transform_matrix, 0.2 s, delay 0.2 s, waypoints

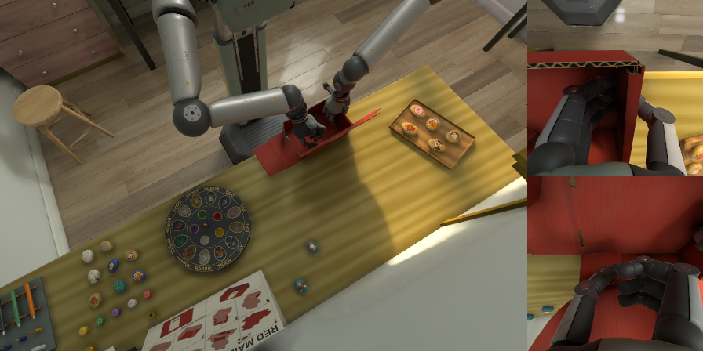R 479 1 60, 35 24 -90, -26 95 15, 0, tips 0 0 145, 23 11 108, 0 11 108, -23 11 109. L 407 166 17, 1 7 -100, 6 100 7, 4, tips 0 19 145, 23 -4 144, 0 -2 144, -23 0 144. Base. Camera 804 -358 976, -31 13 -94, 49 87 -4
right matrix: -0.897 -0.264 0.355 0.479 -0.187 0.953 0.237 0.001 -0.401 0.146 -0.904 0.060; gripper: 0.000; thumb: 0.000 0.000 0.145; index: 0.023 0.011 0.108; middle: 0.000 0.011 0.108; ring: -0.023 0.011 0.109
left matrix: -0.998 0.062 0.010 0.407 0.063 0.996 0.067 0.166 -0.006 0.067 -0.998 0.017; gripper: 0.004; thumb: 0.000 0.019 0.145; index: 0.023 -0.004 0.144; middle: 0.000 -0.002 0.144; ring: -0.023 0.000 0.144
base: 0.000 0.000 0.000

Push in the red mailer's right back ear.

right matrix: -0.874 -0.423 0.238 0.446 -0.328 0.877 0.352 -0.037 -0.358 0.230 -0.905 0.090; index: 0.023 0.011 0.109; middle: 0.000 0.012 0.109
left matrix: -0.999 0.051 0.001 0.406 0.051 0.996 0.071 0.168 0.003 0.070 -0.998 0.004; gripper: 0.000; thumb: 0.000 -0.003 0.135; index: 0.023 0.002 0.142; middle: 0.000 0.006 0.141; ring: -0.023 0.005 0.142
base: 0.000 0.000 0.001
